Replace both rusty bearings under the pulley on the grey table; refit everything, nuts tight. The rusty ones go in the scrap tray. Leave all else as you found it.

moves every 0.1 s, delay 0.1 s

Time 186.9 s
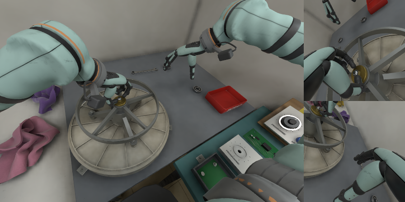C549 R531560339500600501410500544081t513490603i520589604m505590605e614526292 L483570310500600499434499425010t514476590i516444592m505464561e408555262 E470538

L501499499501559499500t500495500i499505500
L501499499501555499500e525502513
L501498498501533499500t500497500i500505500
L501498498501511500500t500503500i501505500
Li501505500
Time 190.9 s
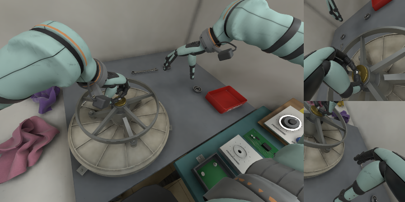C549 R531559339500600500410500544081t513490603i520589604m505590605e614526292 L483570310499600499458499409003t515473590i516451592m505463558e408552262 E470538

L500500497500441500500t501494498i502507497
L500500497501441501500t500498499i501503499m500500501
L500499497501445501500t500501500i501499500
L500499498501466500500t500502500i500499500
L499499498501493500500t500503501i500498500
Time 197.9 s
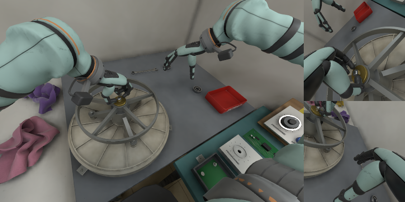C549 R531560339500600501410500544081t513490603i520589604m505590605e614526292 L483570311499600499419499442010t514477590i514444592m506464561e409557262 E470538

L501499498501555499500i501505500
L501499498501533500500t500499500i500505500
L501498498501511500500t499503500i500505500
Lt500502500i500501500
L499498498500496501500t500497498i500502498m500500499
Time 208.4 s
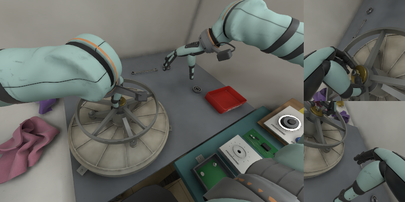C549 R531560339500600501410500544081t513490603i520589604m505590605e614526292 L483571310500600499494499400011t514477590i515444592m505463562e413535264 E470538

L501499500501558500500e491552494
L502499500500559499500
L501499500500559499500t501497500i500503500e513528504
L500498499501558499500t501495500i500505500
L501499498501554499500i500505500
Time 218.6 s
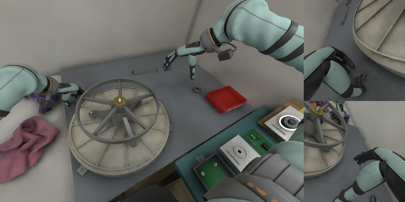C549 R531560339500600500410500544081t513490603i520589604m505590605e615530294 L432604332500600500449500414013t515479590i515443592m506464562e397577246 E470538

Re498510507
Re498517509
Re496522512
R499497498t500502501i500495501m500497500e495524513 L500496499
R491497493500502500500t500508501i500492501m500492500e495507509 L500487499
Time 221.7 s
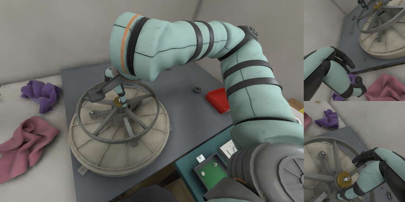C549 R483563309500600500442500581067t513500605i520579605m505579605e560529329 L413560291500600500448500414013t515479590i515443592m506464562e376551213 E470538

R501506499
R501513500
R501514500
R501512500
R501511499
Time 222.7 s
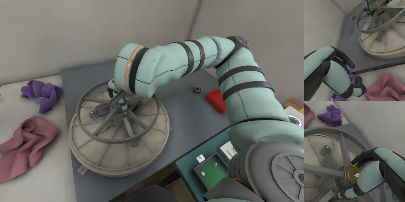C549 R483573309500600500441500581060t513502605i520574605m505574605e560535330 L413560291500600500448500414013t515479590i515443592m506464562e376551213 E470538

Rt500502500i500495500m500495500
Rt500503500i500495500m500495500
Rt499505500i500495500m500495500
Rt499504500i500495500m500495500
Rt500504500i500495500m500495500
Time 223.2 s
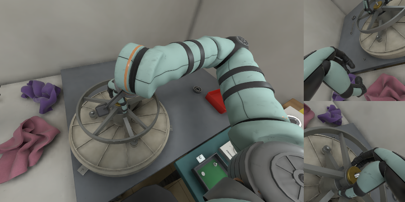C549 R483573309500600500441500581049t513506605i520566605m505568605e560535330 L413561291500600500448500414013t515479590i515443592m506464562e376551213 E470538

Rt500504500i501500500m500495500
Rt500504500i500501500m500494500
Rt499504500
Rt499505500m500494499
Rm500499499
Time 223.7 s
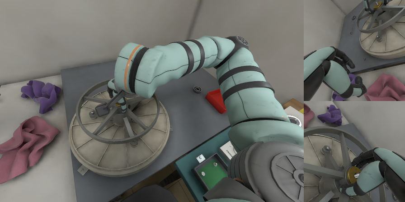C549 R483573309500600500441500581042t514511605i520566605m506565606e560535330 L413561291500600500448500414013t515479590i515443592m506464562e376551213 E470538

Rt499505500
Rt499505500
Rt499501500
Rt500511498i500493499m499492498
Rt501524494i499487498m499486496
Rt502533489i499483497m499482494
Rm499482494
Rt501527492i499486497m498483495
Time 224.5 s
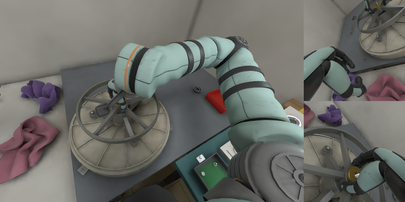C549 R483573309500600500441500581035t514516605i519563605m507565605e560535330 L413561291500600500448500414013t515479590i515443592m506464562e376551213 E470538

Rt500523494i499488498m498485496
Rt501525492m498484495
R501496499500501500500t501528491i500486497m499483495e500503502
R501493499t501532489i500484496m499481494
R501490499t501533488m499481493
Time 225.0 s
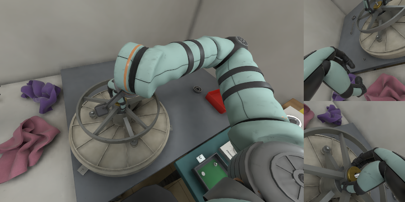C549 R483573309500600500442500581035t514516605i519563605m506565606e560535330 L413560291500600500448500414013t515479590i515443592m506464562e376551213 E470538

R501488499i499484496
R501486499t502533488
R501485499
R501483500
R501479500
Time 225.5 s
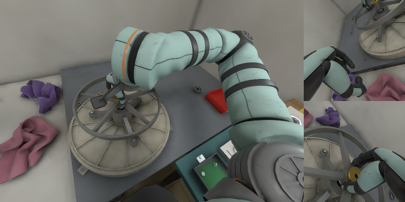C549 R483567309500600500442500581035t513516605i520562605m507565606e560532329 L413560291500600500448500414013t515479590i515443592m506464562e376551213 E470538

R501478499
R501479498
R501486498
hold
hold
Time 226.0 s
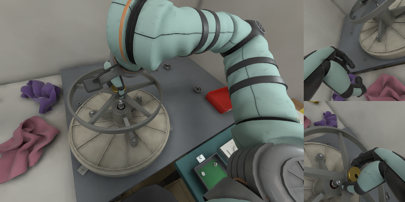C549 R483559309500600500442500581035t513516605i520562605m507565606e560525328 L413560291500600500448500414013t515479590i515443592m506464562e376551213 E470538

hold
R501497499
R505496503
R512496512
R518496520e524516500
R521496524t504533488m497480493e528518499
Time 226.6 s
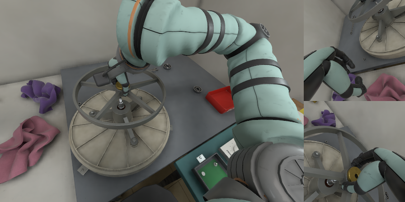C549 R486559313500600500442500581035t513516605i520562605m507565606e564526327 L413560291500600500448500414013t515479590i515443592m506464562e376551213 E470538

R523496526e530513495
R523496527
R522496526
R522499525
R523501526
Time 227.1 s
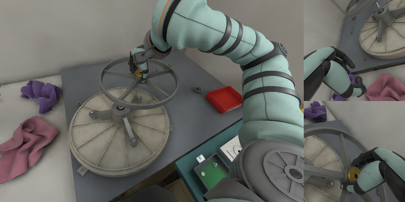C549 R498558328500600500442500581035t514516605i519563605m506564606e581534324 L413560291500600500448500414013t515479590i515443592m506464562e375551212 E470538

R524503528
R525506528
R524508528
R524509528
R524510527
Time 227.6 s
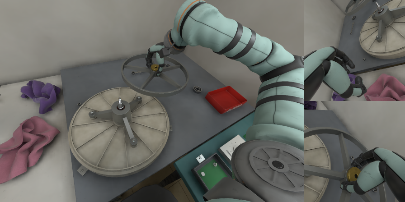C549 R511563344500600500441500581035t515516605i519563605m506564606e595538317 L413560291500600500448500414013t515479590i515443592m506464562e375551212 E470538

R524510527
R523510527e511506493
R523511526e508507495
R522514525t501533488m499481493
R519516522
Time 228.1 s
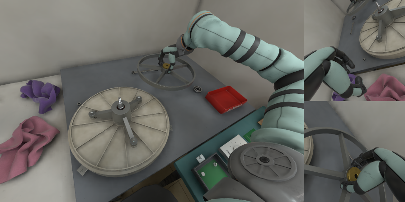C549 R524571360500600500442500581035t515516605i519563605m506564606e604540310 L413560291500600500448500414013t515479590i515443592m506464562e375551212 E470538

R515518516
R511519511
R507521507
R504522503
R503522501
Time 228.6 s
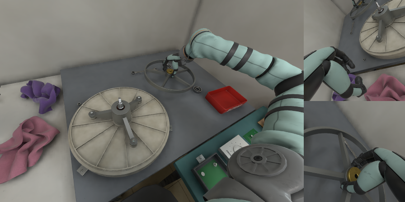C549 R530583369500600500442500581035t514516605i519562605m506564606e606543308 L413560291500600500448500414013t515479590i515443592m506464562e375551212 E470538

R502522501
R501522500
R501521500
R501517500
R501512499
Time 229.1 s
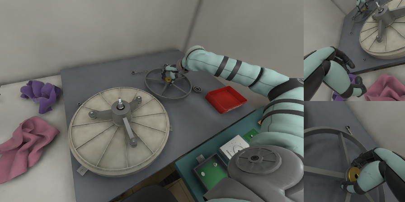C549 R531597370500600500442500581035t514516605i519562605m506564606e606549308 L413560291500600500448500414013t515479590i515443592m506464562e375551212 E470538

R501507498
R500505498
R500504498
R500502498
hold
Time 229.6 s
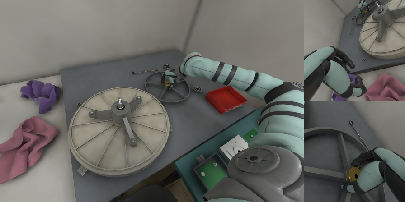C549 R532603370500600500442500581035t514516605i519562605m506564606e606553308 L413560291500600500448500414013t515479590i515443592m506464562e375551212 E470538

hold
R500497499
hold
R500498498t500519496i500492499m499489497
Rt500502500i500499500m500499500
Rt500499500i500501500m500501500
R500498499500499500500t500499500i500501500m500501500
Rt500499500i500502500m500502500
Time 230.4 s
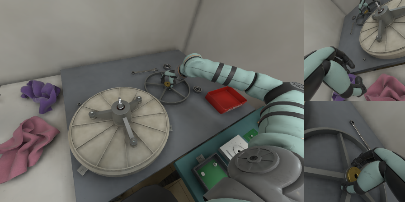C549 R532604370500600500442500581038t514514605i519564605m506566606e606553309 L413560291500600500448500414013t515479590i515443592m506464562e375551213 E470538

Rt500498500i500502500m500502500
Rt500492499i500508500m500507499
Rt499488499i501513500m499511499
Rt499488500i501513500m499512500
Ri501507500m499506500
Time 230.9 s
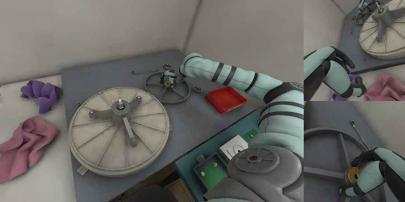C549 R532604370500600500441500581054t514506605i519572606m506573605e606553309 L413560291500600500448500414013t515479590i515443592m506464562e375551213 E470538

R500495499t500497500m500502500 L505500501500501500500t500499500i500501500
R500488499 L515503506500502500500t500496499i500504499m500500499
R500483499 L526506511500503500500t500499500i500501500m499500500
R501481498 L537510516500504500500
R501481498 L546512520500505500500
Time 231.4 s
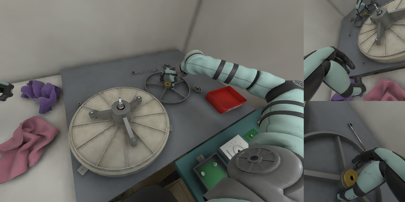C549 R532599370500600501441499581067t513499605i520579606m506579605e606551309 L419562294500600500446500416010t515476590i515445591m505464562e377553218 E470538

R500482499 L552513522501506500500e519514544
R500481499 L551513522501506500500e523515544
R500475499 L547512521501506499500
R498467496500501500500 L540510517501505499500
R492459490500503500500 L530508512501504500500
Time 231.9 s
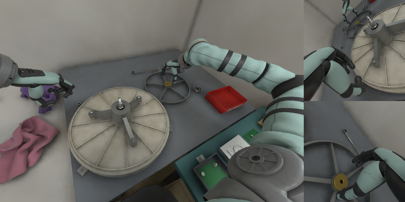C549 R532589370500600501441500581067t513499605i520579606m506579605e606546308 L446570306500600499437500422011t515477590i515444592m505464562e387558240 E470538

R482460479500505500500 L519504507
R469473466500507500500 L508500502
R460486457500510500500 L501499499500500499500
R457493454500511500500
R458496455500510500500
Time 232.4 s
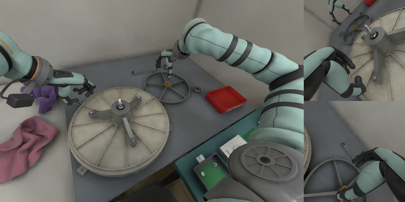C549 R519573356500600501451500587067t513499605i520579606m506579605e600542313 L455573311500600500434500424011t515477590i515444592m505464562e392559247 E470538

R462497459499510500500
R469497466499509501500
R477498473500506501500
R486498482500504500500
R494498492
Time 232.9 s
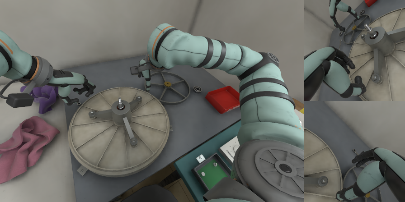C549 R500573336500600501466499594067t513499605i520579606m506579605e582541325 L455573310500600500434500424011t515477590i515444592m505464562e392559247 E470538

hold
hold
R500498499
hold
hold
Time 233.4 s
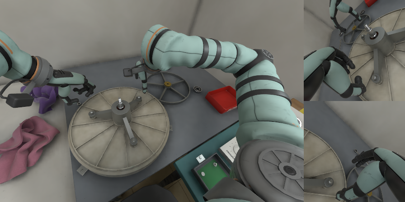C549 R499572335500600500468500595067t513499605i520579606m506579605e579540326 L455573310500600500434500424011t515477590i515444592m505464562e392559247 E470538

L499499498
hold
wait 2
Ri499501500m500496499
Rt500497500i497504500m499483494
Rt500493499i495508499m499465479
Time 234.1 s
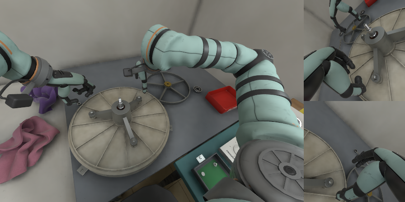C549 R499572335500600500468500595066t513499605i520580606m506576605e579540326 L455573310500600500434500424011t515477590i515444592m505464562e392559246 E470538

Rt500491499i494508498m500465465
Ri497505499m499478468
Ri498502499m501492479
Ri499501500
Ri499501500m500499496
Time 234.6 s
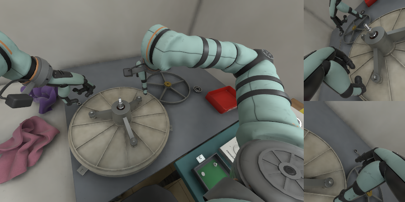C549 R499572335500600500468500595060t513490603i514589604m505537565e579540326 L455573310500600500434500424011t515477590i515444592m505464562e392559246 E470538

Ri499500500
R500499498
R500500499m500500499 L500499499
Re499503500 Le503502498
Re499501498 L500499499e504500496
R500499498e500498497 L500499498e504498494
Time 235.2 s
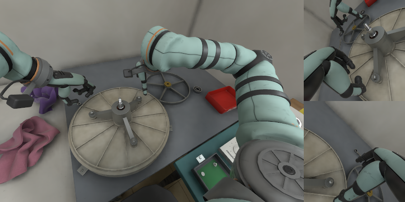C549 R498574335500600500468500595061t513490603i513589604m505537562e579541326 L455574311500600500434500424011t515477590i515444592m505464562e392560246 E470538

Re500498497 L500501498e505498493
Re500497496 Le506496492
Re501496495 Le507495491
Re501495494 Le508494491
Re501495494 L500499499e508493491
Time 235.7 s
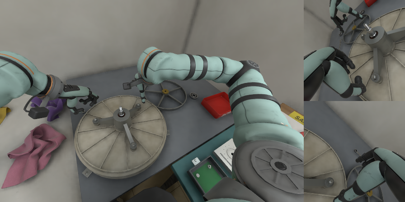C546 R495584340500600500468500595061t513490603i513589604m505537562e577549329 L452585316500600500435500424011t515477590i515444592m505464562e392568247 E470538

Re501495494 Le508493491
R500499498e501495494 Le507493492
Re501495494 L500499499e507493492
R500499499e500495495 Le507493493
R500498499e500495495 L500498499e506494494
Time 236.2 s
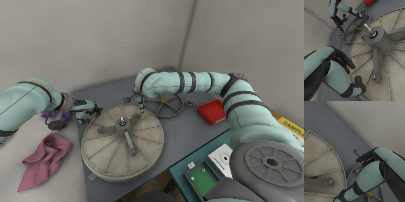C544 R491597346500600500467500594061t513490603i513589604m505537562e574558332 L448598322500600500435500424011t515477590i515444592m505464562e393577248 E470538

Re500496496 Le505495496
R500498499e500497497 L500498499e503496497
R500497499e500498498 Le502497498
hold
hold
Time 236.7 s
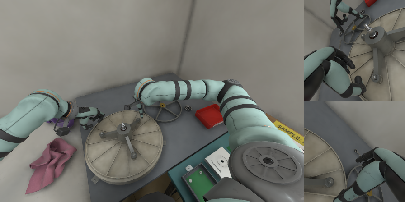C543 R490604349500600500467500594061t513490603i513589604m505537562e572563333 L446605324500600500435500424011t515477590i515444592m505464562e393581248 E470538

hold
hold
L500497498
R500498498500501500500t500502501i500498501 L500498498500501500500
R500501497500506500500t500507501i500493501 L501500499501506500500
R499504497500513500500t500510498i500489496 L503503500501513500500
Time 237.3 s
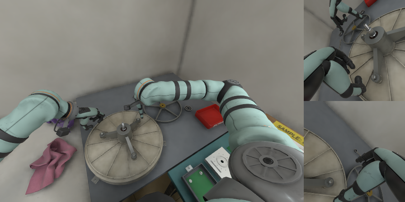C543 R490604349500600500468500595060t513490603i513589604m505537562e572563333 L446605324500600500435500424011t515477590i515444592m505464562e393581248 E470538

R498508496500519500500t500512494i500488492 L504508500500518500500
R498511495501522500500i500488487 L504511500500521500500
R499515495501519500500i500490490 L504515500500518500500
R499518496500514500500t496497492i500490495 L504518499500513500500
R500519497500508500500i501490499 L502518499501508500500
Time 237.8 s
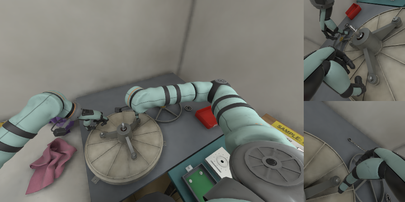C543 R489611347500600500500500600031t514509606i513569593m505537562e563565334 L448611325500600500414500449011t515477590i515444592m505464562e397583251 E470538

R500516498500503500500t499500488i501492500 L501516499
R500509498500501500500t500507492i501495500 L500509498500500501500
R500502499t501511495i501496500 L500502498
R500499499t501510498 L500499499500500500500
Rt501510499i500498500
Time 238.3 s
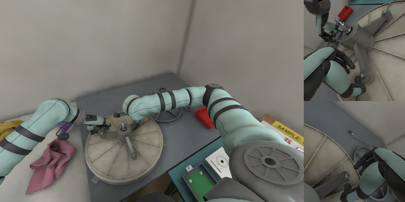C543 R489619347500600500508500600022t513513591i514558592m505537562e561569334 L449618325500600500411500455011t515477590i515444592m505464562e399587250 E470538

Rt500501499i500496498
Rt500497500i499500500
Rt500501500i500501500
R499498498
Rt501505500
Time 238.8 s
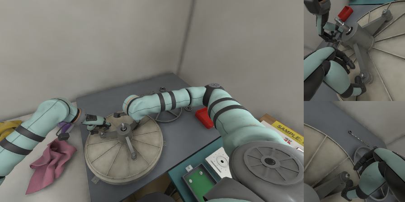C543 R489619347500600500508500600016t514518591i514556591m505536562e561569334 L449618325500600500411500455011t515477590i515444592m505464562e399587251 E470538

Rt501505498i501494498m500500499
Rt500501500i499500500m500500501
Rt500503499i500497499m501500500
R500500499500499500500t500499501i500503501m500500501 L500500499500499500500
R500504500501496500500i500502501 L500504499500498500500
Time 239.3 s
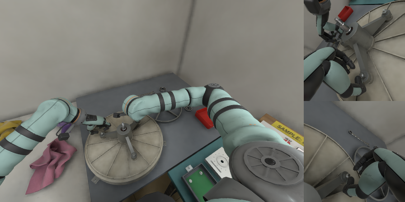C543 R489619347500600500508500600009t514523590i515554591m505536562e561569334 L449618325500600500411500455011t515477590i515444592m505464562e399587251 E470538

R501507500501494500500 L501508499500497500500
R501508499500493500500 L501509499500497500500
R500506499500494501500t500505500i500495500 L500506499501497500500t500496500i500505500
R500502499 L500502499
Ri500495500 Li500505500
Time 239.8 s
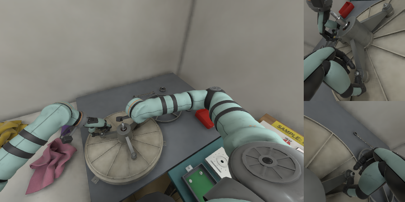C543 R489623347500600500498500600009t515524591i515555592m505536563e563572333 L449623325500600500413500451010t515477590i515445592m505464562e400590249 E470538

Ri501495500 Lt500498500i501505500
Rt500497500i501495500 Lt500498500i501505500
Ri501495500 Lt500503500i501505500
Rt500502498i500496497m500500499 Lt500500499i500503498
Ri500497497m500500498 Lt500497498i500503497m501500499
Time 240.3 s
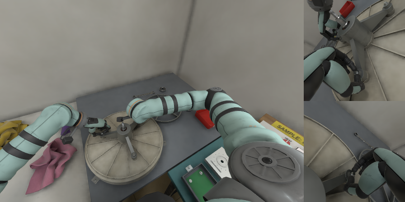C543 R489623347500600501497499600005t514525591i516548593m505536563e564572333 L449623325500600501413501450004t515474590i516452592m505464562e400590249 E470538

Rt501505498i501496497m500500498 Li500504498m501500498
Rm500500498
Rt501505499i501494498m500500498 Lt501496499i501505498m500500498
Rt500505498i501494497 Lt500495498i501506497
R500499499500496499500t500506498i501493497 L499499498500496500500t500494498i501507497
R500499499500487499500t500507497i501492496m500500499 L499499498500487500500
